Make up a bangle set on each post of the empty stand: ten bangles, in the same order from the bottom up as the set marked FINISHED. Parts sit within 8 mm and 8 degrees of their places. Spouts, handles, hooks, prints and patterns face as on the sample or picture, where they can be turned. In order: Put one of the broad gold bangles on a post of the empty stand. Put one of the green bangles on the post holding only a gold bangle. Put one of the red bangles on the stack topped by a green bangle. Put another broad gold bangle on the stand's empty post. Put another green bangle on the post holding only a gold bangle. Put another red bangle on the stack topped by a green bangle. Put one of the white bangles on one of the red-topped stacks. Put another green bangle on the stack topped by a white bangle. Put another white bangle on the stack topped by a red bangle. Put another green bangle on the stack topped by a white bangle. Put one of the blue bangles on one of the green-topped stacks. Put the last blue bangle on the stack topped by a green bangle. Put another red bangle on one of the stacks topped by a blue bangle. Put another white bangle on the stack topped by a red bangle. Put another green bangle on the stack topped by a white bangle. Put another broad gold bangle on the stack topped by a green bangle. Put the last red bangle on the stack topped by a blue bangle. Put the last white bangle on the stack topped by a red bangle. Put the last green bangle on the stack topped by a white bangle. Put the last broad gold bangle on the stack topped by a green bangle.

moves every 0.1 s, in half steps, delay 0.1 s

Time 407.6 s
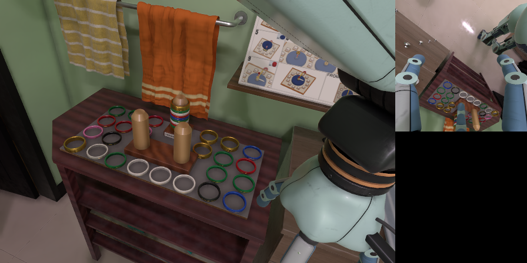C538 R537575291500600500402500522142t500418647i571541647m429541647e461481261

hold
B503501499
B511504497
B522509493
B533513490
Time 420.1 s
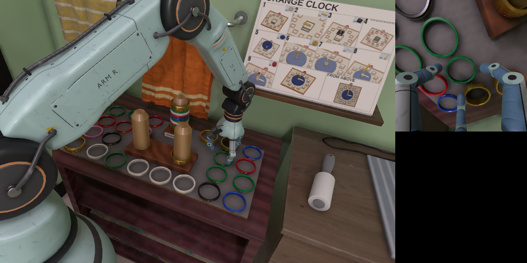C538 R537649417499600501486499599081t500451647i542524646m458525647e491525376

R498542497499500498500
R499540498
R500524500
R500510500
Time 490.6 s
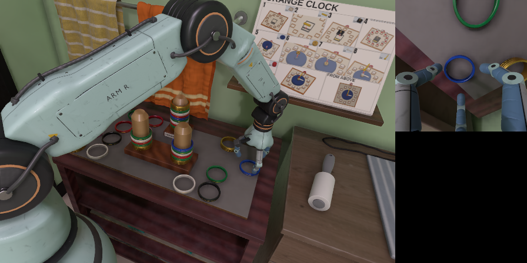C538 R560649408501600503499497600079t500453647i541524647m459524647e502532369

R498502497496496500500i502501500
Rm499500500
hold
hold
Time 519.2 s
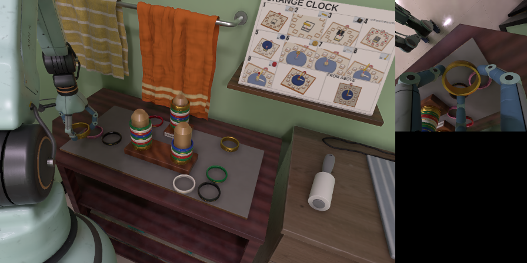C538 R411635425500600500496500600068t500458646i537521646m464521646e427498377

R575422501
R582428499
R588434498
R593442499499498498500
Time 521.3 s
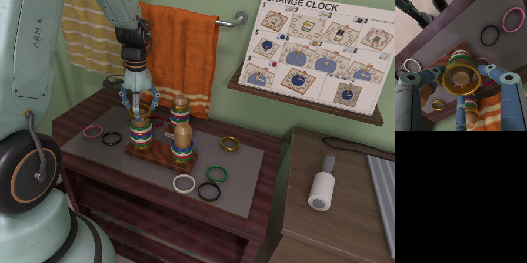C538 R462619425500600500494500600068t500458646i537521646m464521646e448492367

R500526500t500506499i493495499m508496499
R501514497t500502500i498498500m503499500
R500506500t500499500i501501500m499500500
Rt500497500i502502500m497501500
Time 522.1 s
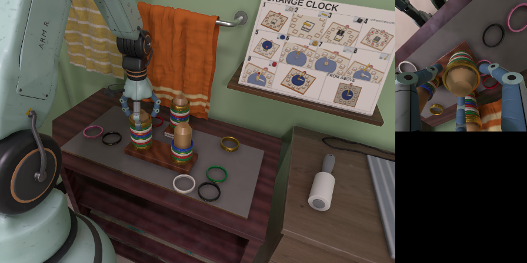C538 R462623425500600500494500600083t500450647i543525646m458524646e448494369

R500498500
R500482500
R499462506
R502444529500498500500
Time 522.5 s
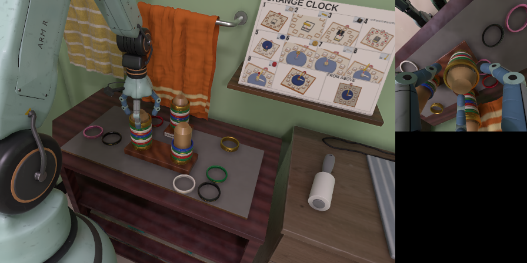C538 R462620425500600500494500600084t500450647i543525646m456525646e448493368

R506438555
R509450584
R511476599
R512506603
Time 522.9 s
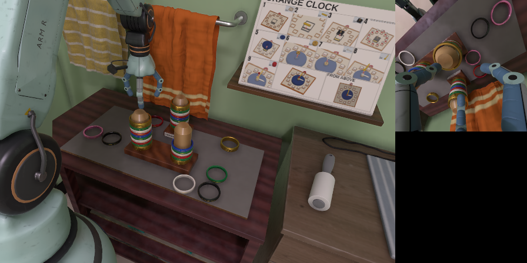C538 R463609439500600500493500600084t500450647i543525646m456525646e447493369

R512526600500498500500t500501500i499499500m502499500
R513550593t500505500i494496500m506496500
R512570584t500501500i499499500m501499500
R509586565503498501500i501501500
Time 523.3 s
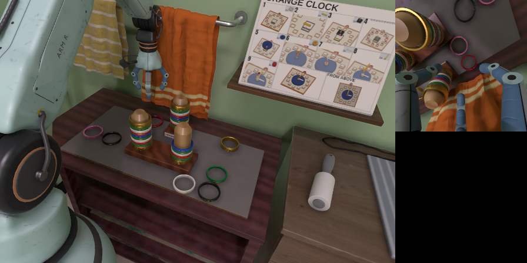C538 R466618462500600499492501600077t500453647i540523646m460523646e451512389

R508596547
R507604526
R505604511
R502588503502498499500
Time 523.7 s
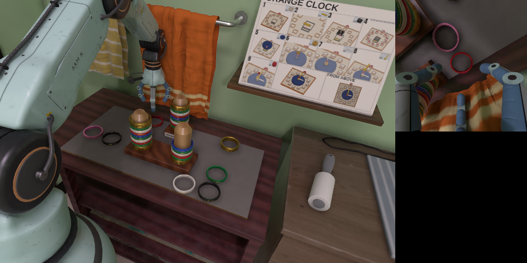C538 R467637469500600499492501600081t500451647i542524646m458524646e452525397

R500564500
R499538498
R500516500
R500506500
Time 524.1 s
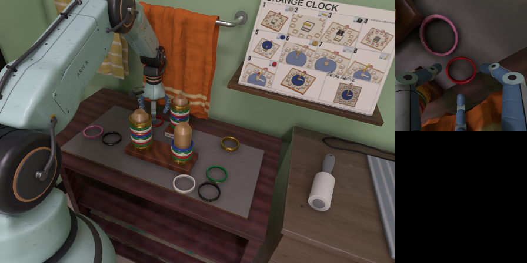C538 R467649469500600500491500600081t500451647i542524646m458524646e453533401

hold
hold
hold
hold
R499520498t500502500i497498500m503499500
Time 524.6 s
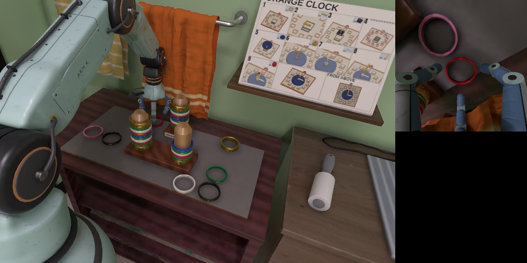C538 R467650469500600500491500600081t500451647i542524646m458524646e453534401

R499540498t500506500i493496500m508496500
R500538500t500505500i496497500m505498500
R500524500t500505500i496498500m504498500
Rt500502500i497498500m502498500
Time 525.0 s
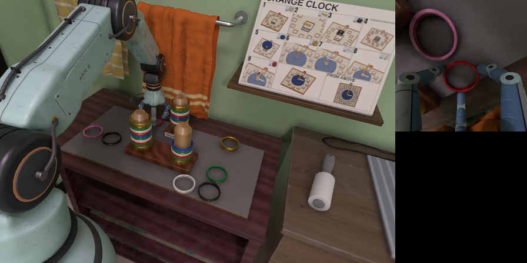C538 R467656469500600500491500600071t500456647i538522646m463522646e454538403

R499502498t500505499i493496499m507496499
R498482497t500508498i489494498m511494498
R498458492i488493498m511494498
R496426479t500509498i487493497m512493497
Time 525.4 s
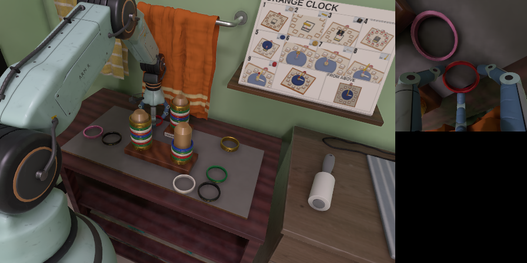C538 R467654468500600500491500600069t500458646i537521646m464521646e454537403

R496404463t500509499
R498398452
R501404445m512493498
R507410435498498501500
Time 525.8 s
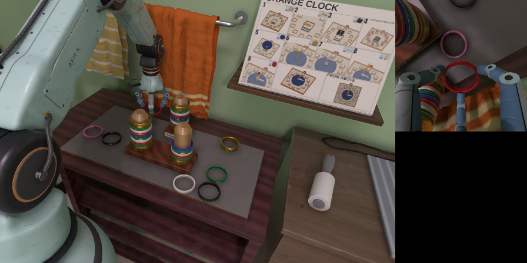C538 R467634460500600501491499600068t500458646i536521646m464521646e452520394

R513416426498496501500
R520426417497494499500
R524436413497492499500
R531446406498490501500
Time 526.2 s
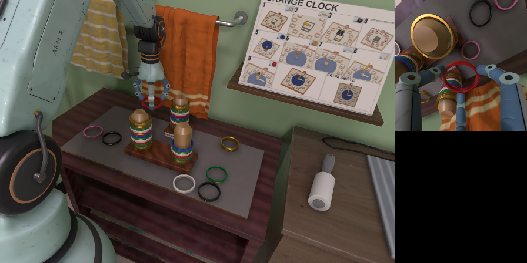C538 R470617443500600500487500599068t500458647i536521646m464520646e452502379

R538456401498490501500
R548470402497490499500
R556482404497490499500
R570496415500490500500
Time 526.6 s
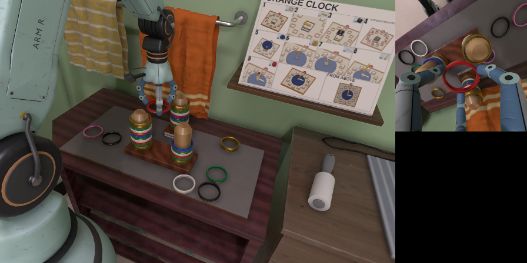C538 R479608422500600500480500598068t500458647i536521646m464520646e452490362

R580506427500490500500
R577514457497492499500
R564516486
R542514500499498498500
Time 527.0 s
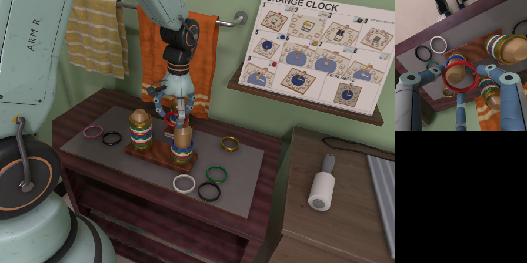C538 R494610410499600500474500596068t500458647i536521646m464520646e456488356

R518506503
R506502501
hold
hold
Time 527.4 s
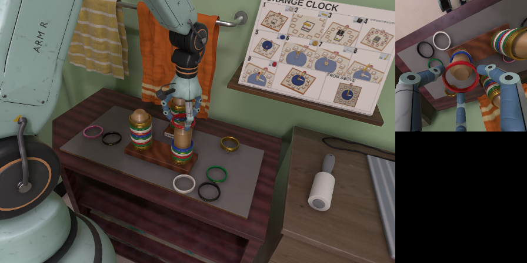C538 R499611410500600500473500596068t500458647i536521646m464520646e459490358

hold
R500512500
R498526501
R498548501
R500566500
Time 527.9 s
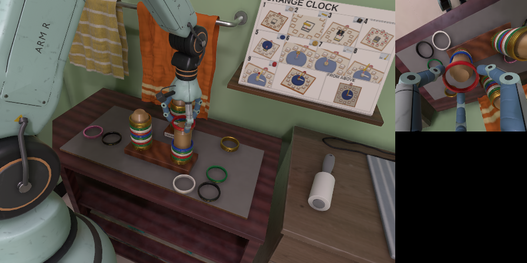C538 R498614410500600500473500596068t500458647i536521646m464520646e460491359

R500568500
R500560500
R500542500
R500526500t500507498i491494498m510495498
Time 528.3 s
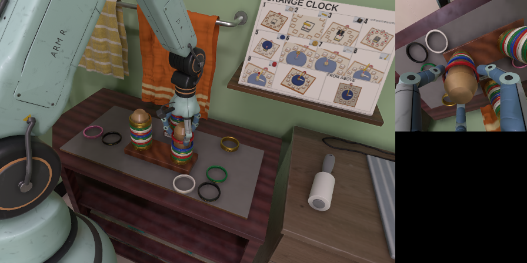C538 R498629410500600500473500596068t500458647i536521646m464520646e466498367

R500514500t500502500i497498500m503498500
R500506500t500499500i501501500m499501500
Rt500497500i503502500m497502500
R500500500t500495500i504503500m496502500
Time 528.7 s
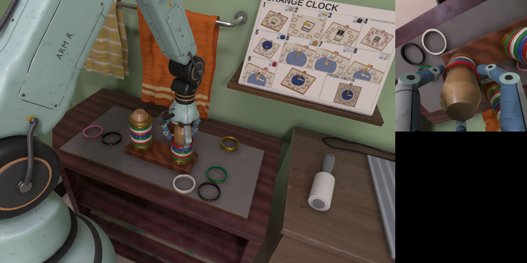C538 R498632410500600500473500596071t500456647i538522647m462521647e467499368

Rt500493500i506503500m494504500
Rt500495500m495503500
Rt500498500i503501500
R500496500
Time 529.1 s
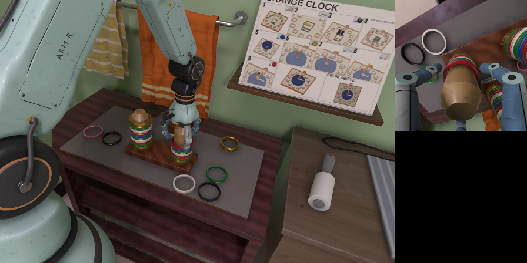C538 R498632410500600500473500596083t500450647i543525647m457524647e467499368

R500480500
R500460500
R500438493500496500500
R502426480500494500500
